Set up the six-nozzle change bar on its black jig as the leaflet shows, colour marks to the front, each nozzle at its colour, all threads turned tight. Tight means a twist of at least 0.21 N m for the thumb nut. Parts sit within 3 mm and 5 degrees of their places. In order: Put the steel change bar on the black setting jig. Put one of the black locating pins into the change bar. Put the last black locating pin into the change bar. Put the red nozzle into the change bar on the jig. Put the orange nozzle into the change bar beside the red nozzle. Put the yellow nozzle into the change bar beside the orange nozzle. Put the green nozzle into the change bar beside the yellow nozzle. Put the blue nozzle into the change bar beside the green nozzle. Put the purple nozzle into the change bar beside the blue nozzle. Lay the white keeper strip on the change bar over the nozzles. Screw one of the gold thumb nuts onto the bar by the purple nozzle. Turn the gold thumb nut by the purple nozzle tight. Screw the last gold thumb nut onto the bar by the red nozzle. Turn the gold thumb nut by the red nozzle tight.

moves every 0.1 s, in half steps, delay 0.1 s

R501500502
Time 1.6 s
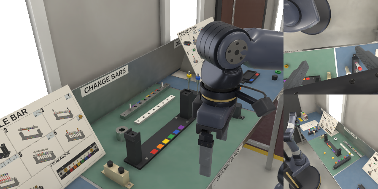C528 R530600363501600500453500412110e609554392

R501494502
R500482500e500484500
R500468500e500466500
R499456502e500458500
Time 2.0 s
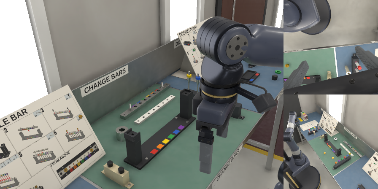C528 R530596363501600500453500412110e609551392

R501450502e498460499
R502454501e500460500
R502458501e500458500
R501460502e500460500
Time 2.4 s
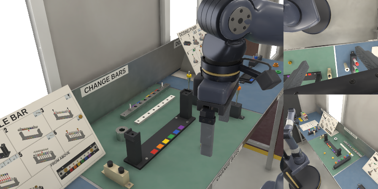C528 R531586363501600500453500412110e608544392

R499460502e500460500
R499460502e500460500
R501462502e500460500
R502468501e502460501
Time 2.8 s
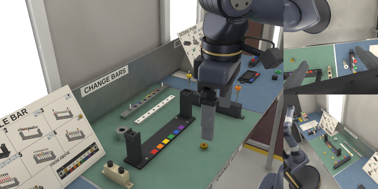C528 R530576364501600500453500412110e608532392

R502486501e502474501
hold
hold
hold
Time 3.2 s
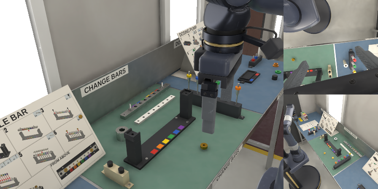C528 R531575363501600500453501412110e609529392

hold
hold
B502495497
B508483490
R500498506 B514470482
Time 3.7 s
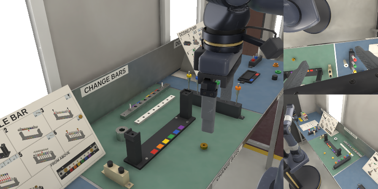C528 R531575365501600500452501412110e609529393

B518459476
B521451471
B523446468
B523447469
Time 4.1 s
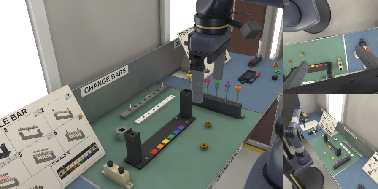C528 R532575398501600500444500417110e613529418

B521451471
B518459475
B513470482
B508482489
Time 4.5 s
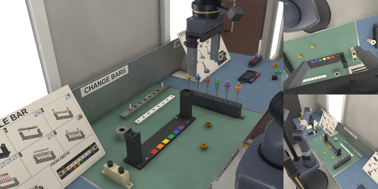C528 R535575422501600500438500421110e616529435

hold
hold
hold
hold
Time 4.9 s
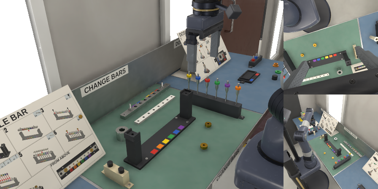C528 R536575425501600500437500422110e618529440

hold
R498508514
R493520531500498500500
R485536556500494500500
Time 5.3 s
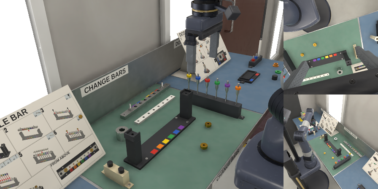C528 R535577429501600500438500422110e618529440

R477552579500490500500
R473562592500482500500
R473566598502472501494
R472568602502464501500
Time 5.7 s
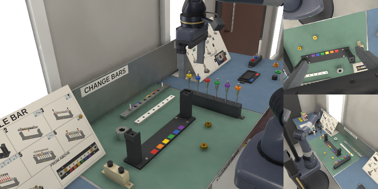C528 R530588445501600499447500415110e615529438

R472566600502462501490
R470568602502460501500
R472568602502458501493
R472568602501458502500
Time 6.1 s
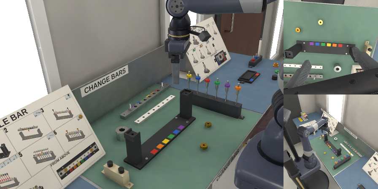C528 R523605469501600500477500403090e601529442

R470568602501458502493
R470566600502460501500
R470566600502460501493
R470566600502458501500
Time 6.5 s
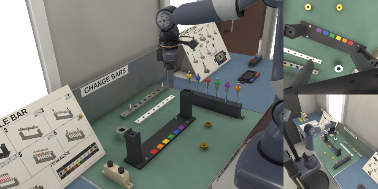C528 R517618488500600499504499400079e589532449

R472568602502458501493
R472566600502460501500
R470566600502460501493
R471566598502458501500
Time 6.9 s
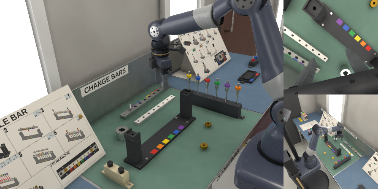C528 R511633510501600499534499406065e575539463

R470568600502458501493
R470568602502458501500
R470568600501460502500
R471566598501462502500
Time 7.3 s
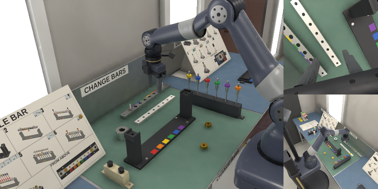C528 R504648532501600500562499421055e563553479

R471566598502468501500
R473562590502476501500
R477556583502482501500
R482540561
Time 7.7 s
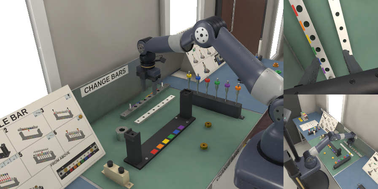C528 R498664555500600500578500438055e553578497

R487528542502496501500
R493516525
R497506511
R499502504
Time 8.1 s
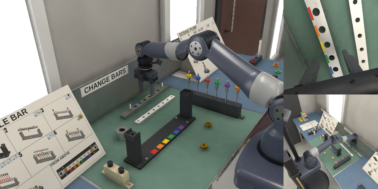C528 R496669561500600500579500439055e551587501

hold
hold
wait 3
R502496499
hold
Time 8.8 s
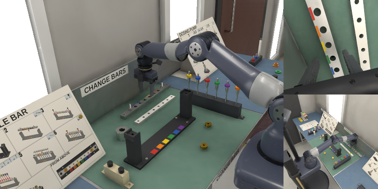C528 R496669562500600500579500439055e551588501

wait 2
R502500499
R502504499
R502506501500500500497
R502508501500500500497
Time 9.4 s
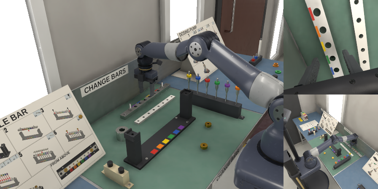C528 R496669562500600500579500439055e551588501

R504510501
R504510501
R502510501
R502508499
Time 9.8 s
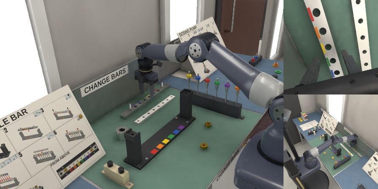C528 R496671562500600500579500439052e551589502

R502508499
R502508501
R502510501
R502510499500498500500
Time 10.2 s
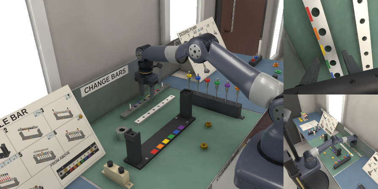C528 R496674562500600500579500439052e551590502

R502510499
R501510498
R500510500
R502510499
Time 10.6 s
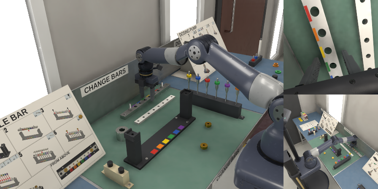C528 R496677562500600500580500440052e551592503

R502508499
R502506499
R502506499
hold
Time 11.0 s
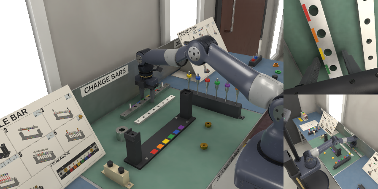C528 R496678562500600500580500440052e550593503

R500500500
R500500500499500502460
R501498498499500502460
R502498499500500500460
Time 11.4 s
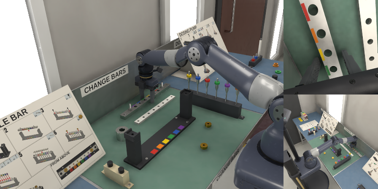C528 R496679562500600500580500440051e550593503

R502498499500500500460
R502498501500500500467
R502498499
hold
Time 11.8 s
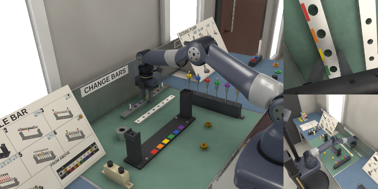C528 R496679562500600500580500440031e550593503

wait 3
R502488499
R502478499
R502464499
R499450502
R500454500
